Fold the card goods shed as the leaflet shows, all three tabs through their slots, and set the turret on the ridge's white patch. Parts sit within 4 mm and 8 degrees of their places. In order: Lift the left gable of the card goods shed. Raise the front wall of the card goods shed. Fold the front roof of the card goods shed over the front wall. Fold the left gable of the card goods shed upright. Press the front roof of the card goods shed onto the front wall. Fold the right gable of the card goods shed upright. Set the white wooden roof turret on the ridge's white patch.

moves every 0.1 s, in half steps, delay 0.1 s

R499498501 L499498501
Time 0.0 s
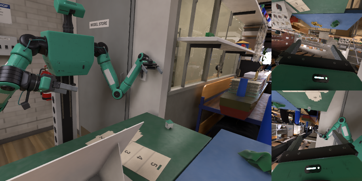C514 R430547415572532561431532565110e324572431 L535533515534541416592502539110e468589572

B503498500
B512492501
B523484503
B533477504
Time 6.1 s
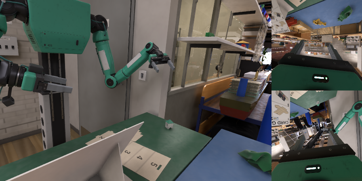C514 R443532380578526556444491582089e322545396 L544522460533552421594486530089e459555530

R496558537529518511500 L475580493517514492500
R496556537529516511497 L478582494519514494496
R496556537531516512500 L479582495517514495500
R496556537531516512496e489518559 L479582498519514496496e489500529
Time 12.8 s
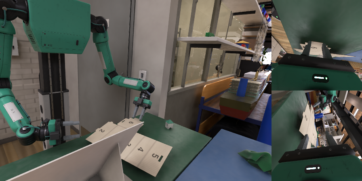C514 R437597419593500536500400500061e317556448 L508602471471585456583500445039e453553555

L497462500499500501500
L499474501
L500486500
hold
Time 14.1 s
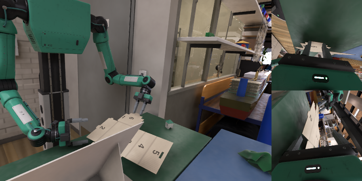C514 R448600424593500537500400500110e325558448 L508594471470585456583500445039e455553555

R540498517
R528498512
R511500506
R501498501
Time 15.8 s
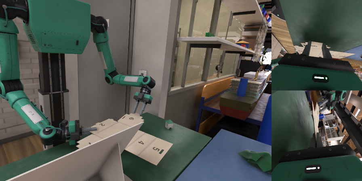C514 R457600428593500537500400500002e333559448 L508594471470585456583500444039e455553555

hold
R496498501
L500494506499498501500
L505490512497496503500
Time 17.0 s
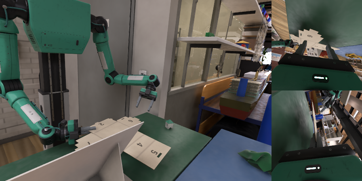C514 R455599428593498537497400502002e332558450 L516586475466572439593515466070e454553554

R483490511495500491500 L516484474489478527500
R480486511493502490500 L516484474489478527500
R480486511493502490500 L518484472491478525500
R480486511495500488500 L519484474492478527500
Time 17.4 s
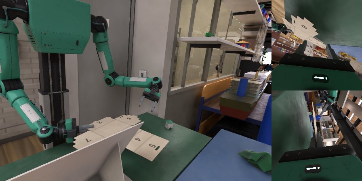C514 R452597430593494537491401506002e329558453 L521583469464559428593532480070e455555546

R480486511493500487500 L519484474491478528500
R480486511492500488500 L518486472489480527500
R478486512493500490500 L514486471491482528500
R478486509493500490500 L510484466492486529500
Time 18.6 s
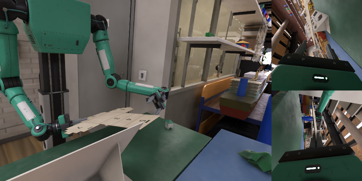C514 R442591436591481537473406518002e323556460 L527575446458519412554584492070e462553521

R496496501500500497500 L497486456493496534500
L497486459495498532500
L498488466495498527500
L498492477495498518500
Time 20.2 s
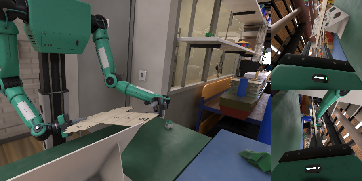C514 R441591436591480538471406519002e323556461 L524571426456496410519597487042e464550505

R499498501 L480496470
L487496480
L493496490
hold
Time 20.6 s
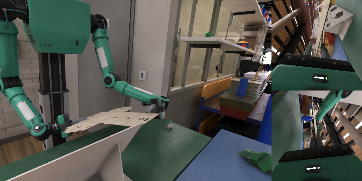C514 R441591436590480538471406519002e323556461 L520571417456496410519597486030e462549502

L499498501
L499498501499500499470
hold
hold
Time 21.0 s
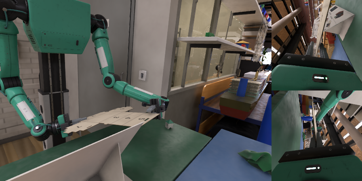C514 R441591436590480538471406519002e323556461 L520571417456496410519597486011e462549502

hold
R499500501500500500500
R499500501504500504500 L499500501
R499502501507500510500 L499504501499500499500
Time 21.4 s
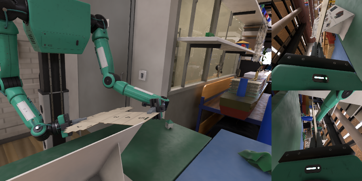C514 R441591436591480537472406519002e323556461 L520571417456496410519597486001e462549502

R499504501511500517500 L500508503496498496500
R500506503518498525500 L501512504496498493500
R500508503522500529500e479496495 L501514504495498491500
R500510503520500530500e481496491 L500514503492500488500
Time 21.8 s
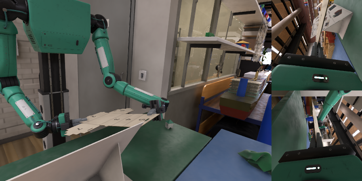C514 R442592436593490537486401509002e320556460 L521574417457495410523596484001e463549502

R503510500520500530500e481498482 L503512503491500487500
R504510499522498532500e483500473 L503510503491498487500
R503512497522498532500 L501508504491498484500
R504512499522500532500 L500506503489500483500
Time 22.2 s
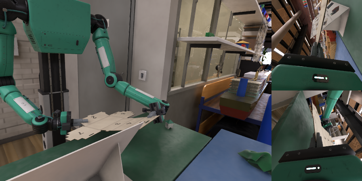C514 R443595436593507537510401493002e315555457 L521577418457494410532592478001e465548502

R506514497520500533500 L500506503488500484500
R507514496520500533500 L498506504488500484500
R509516495522500532500 L497506503488500481500
R510516490523500533500 L496506504487500480500
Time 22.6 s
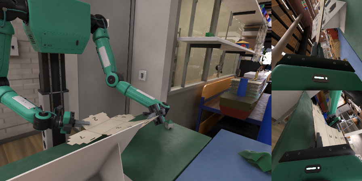C514 R445598435589523539533408478002e313555449 L521578418456491411544585470001e467547502

R513516491521500535500e521504458 L494506505485500478500
R515518489520500533500 L493504504485500475500
R517520489522500532500 L491504505484502474500
R519520488522500532500 L490504507483502473500
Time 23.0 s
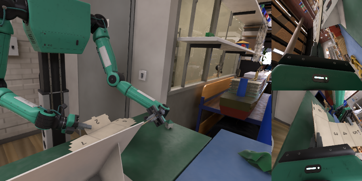C514 R448602433582537544554424464002e317556440 L521580419455489412558572461001e469546501

R519520485522500532500 L487500507481500471500
R519518485522502532500 L484498509480502470500
R519516488522502532500 L483496511480502470500
R520516487522500532500 L481496512480500470500
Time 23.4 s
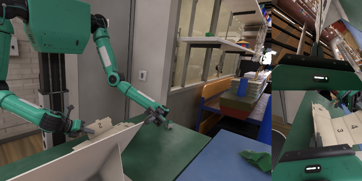C514 R452607430572547551569446453002e325557432 L518580420452486414571551452001e469546502

R520516487522500532500 L480498513480502470500
R520514487520500530500 L480498513480502472500
R519514485520500530500 L478498515478500471500
R517512486519500529500 L475498518478502468500
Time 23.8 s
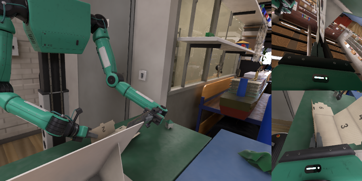C514 R457611427559554559580471447002e336557424 L515581422449485415580527447001e467548503

R515510489518500525500 L472498520478502468500
R512508492513502520500 L470496520478502468500
R509504492509502513500 L464496523477502469500
R506502495504502507500 L461496526478502471500
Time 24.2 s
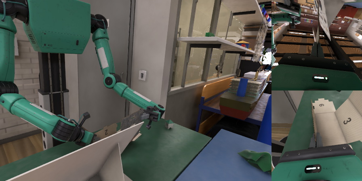C514 R460613425549557566583492445002e347555419 L509580426445485418583498445001e462550506

R504500496503502503500 L459498527480502470500
R501498499501502501500 L459500527478502468500e476514527
R501498499501502501500 L459502527478502468500e482514536
R501498499 L461504528480502470500e487512542
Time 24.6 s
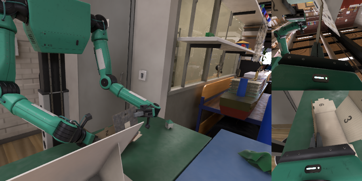C514 R461613424548557567583496445002e350555417 L501580432442485420579469448001e455554510

R501498499501500501500 L462506527480502470500e491508544
L464510526478502468500e490506534
L468512522478502468500
L472512520480502470500
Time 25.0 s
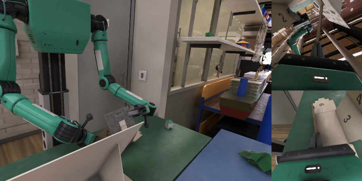C514 R461614424547557567583497445002e351554417 L493581437438487422569443455001e451556519

L475512518480502470500e502502526
L477512516478502468500e509502530
L480514516478502468500
L483514514478502468500
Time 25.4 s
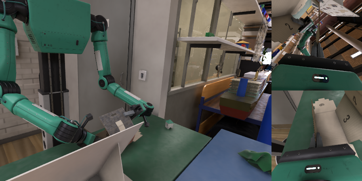C514 R462614424547557567583497444002e351555417 L488584440435490424553423465001e449557525

L485514511478502468500
L487514509478502468500
L487512509478502468500
L491510508480502467500
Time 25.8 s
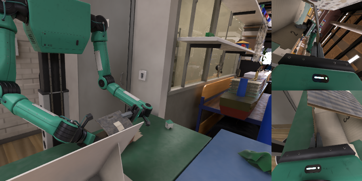C514 R462614424547557567583497444002e351555417 L486587442433493426535409477001e448557527

L493510507480500467500
L494512505478500468500
L496512504478502468500
L499510501478502468500
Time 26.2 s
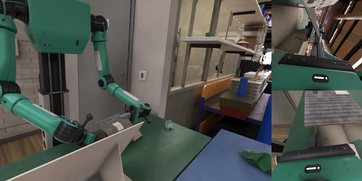C514 R462614424547557567583497444002e351555417 L484590443432497426513401492001e447557528

L500508503478500468500
L500508503480500467500
L500510503480502467500
L501508501481502471500
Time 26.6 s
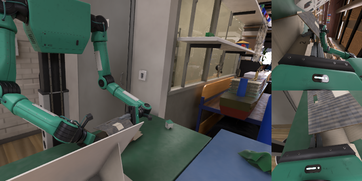C514 R462614424547557567583497444002e351555417 L484593443432502426486402510001e447557529

L501506501485500478500
L501504501492500486500
L500500503496502493500
hold
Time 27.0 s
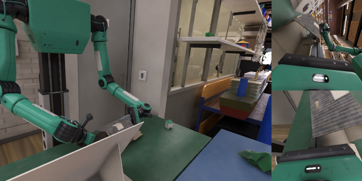C514 R462614424547557567583497444002e351555417 L484594443433505426472406519001e448557529

hold
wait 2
L501496501503500500500
L501494501504500504500
L501492501507502507500
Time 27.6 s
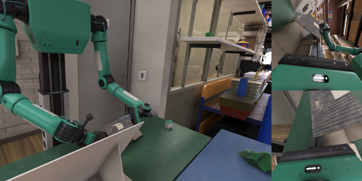C514 R462614424547557567583497444002e351555417 L484594443433505426472406519001e448557529

L503490500507502507500
L503488500507502507500
L503488500507502510500
L503488500508502512500
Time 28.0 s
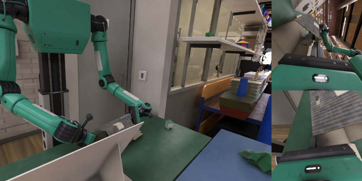C514 R462614424547557567583497444002e351555417 L485592442433504426479403515001e448557529

L503486500509500513500
L504484499512500516500
L506482497514502517500
L509482497512502516500
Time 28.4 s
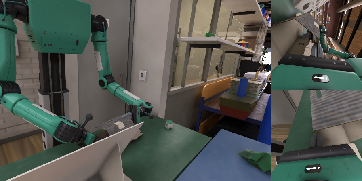C514 R462613424547557567583497444002e351555417 L486590442432502426489401507001e448557528

L507484499512502516500
L506486500511502515500
L503490500507502510500
L494498505499502499500
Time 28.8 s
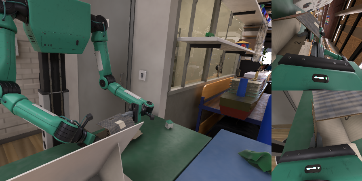C514 R462614424547557567583497444002e351555417 L487587441432500427500400500001e450557527

L485508511492502488500
L481512515489500483500
L480512516489500483500
L480514516489502483500
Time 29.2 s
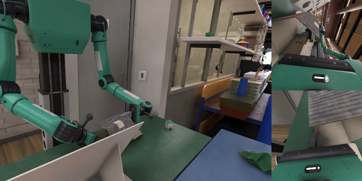C514 R461614424547557567583497444002e351555417 L485589443432501426493400505001e448557529

L481514515488502481500
L481514515488502481500
L481514515489502483500
L483512514492502486500
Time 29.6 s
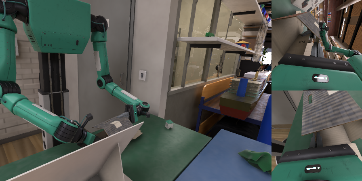C514 R462614424547557567583497444002e351555417 L481592445433503426480403514001e444558531

L485508511495502488500
L493504507496502493500
hold
hold
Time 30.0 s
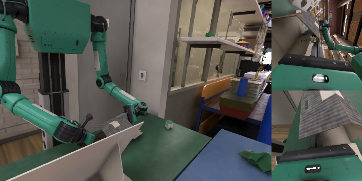C514 R461614424547557567583497444002e351555417 L479594447433504426474405518001e442558533

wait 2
R497498500501500501500 L501500501499500496500
R497498500503500503500 L503504500496500493500
R499500499503500503500 L506508497493500490500
R499500499503500503500 L506510495493500487500
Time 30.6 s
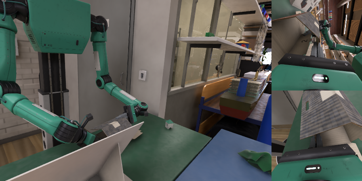C514 R461614424547557568583498444002e351555417 L479594446433505426471406520001e442558533

R499498499503500503500 L506508495493500487500
R499498499503500503500 L504506496493500490500
R499498501 L501506499495500491500
L499504501496500493500
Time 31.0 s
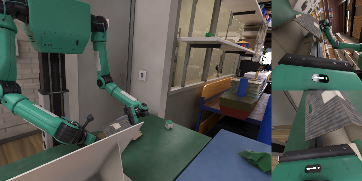C514 R462614424545557569583501444002e352554416 L480596445434506426464410525001e444558532

L497502503496500493500
L497502503497500494500
L499502501497500494500
L499502501496500493500
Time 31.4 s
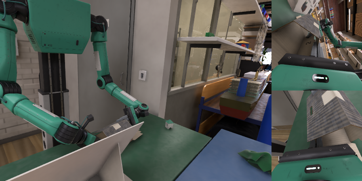C514 R462614424545557569583501444002e352554417 L480597445434508425460413527001e444558532

L497502500496500493500
L496502501497500494500
L497502500496500496500
L499502501
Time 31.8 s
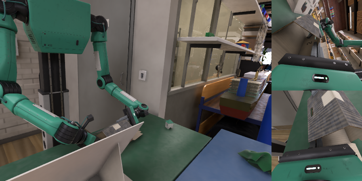C514 R462614424545557569583501444002e352554416 L480598445434508425456415529001e444558532

L500500500499500496500
L499500501497500494500
L499502501
L499502501497500497500
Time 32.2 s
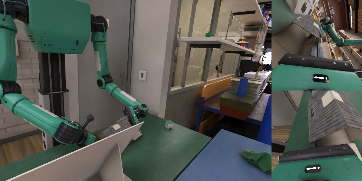C514 R462614424545557569583501444002e352554416 L480599445434509425454417531001e444558532

hold
L500500500
hold
hold
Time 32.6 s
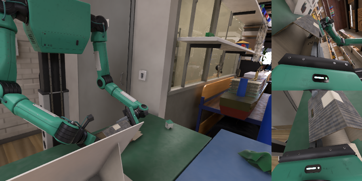C514 R462614424545557569583501444002e352554416 L480599445434508425453417532001e444558532

hold
L500498500503500500500
L500496500503500503500
L500492500504500504500
L500490500505500506500
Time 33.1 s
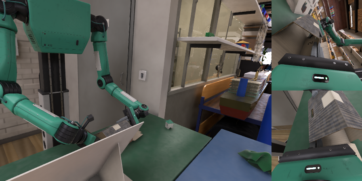C514 R462614424545557569583501444002e352554417 L481599445434508425455416531001e445558532

R497498500 L497488500505500509500
L499488501505500509500
L500488500507500510500
L501488499508500512500
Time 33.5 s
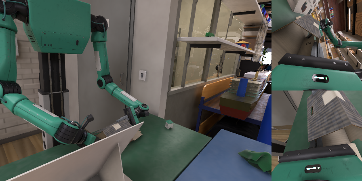C514 R462614424545557569583501444002e352554416 L481597445434507426460412527001e445558532

L501484499509500513500
L501482499511500515500
L501484499511500515500
L503484497511500515500
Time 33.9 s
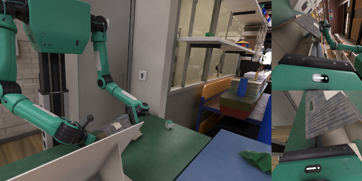C514 R462614424545557569583501444002e352554416 L481594444433506426470407520001e445558531

L501486499508500512500
L500490500504500507500
L493500507499502499500
L487510509492502488500
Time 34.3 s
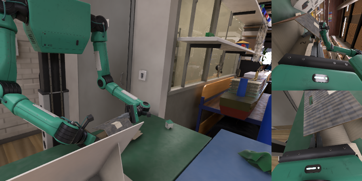C514 R462614424545556569583501444002e352554416 L482592444433504426478403514001e445558531

L481514512489500483500
L481514512489500483500
L485512511491500487500
L490508507493500490500
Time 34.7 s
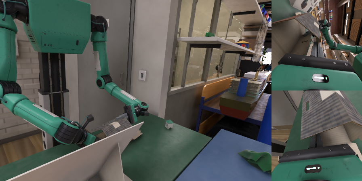C514 R462614424545557569583501444002e352554416 L479595446433506426469407521001e443558533

L493504504496500493500
hold
hold
L499498501
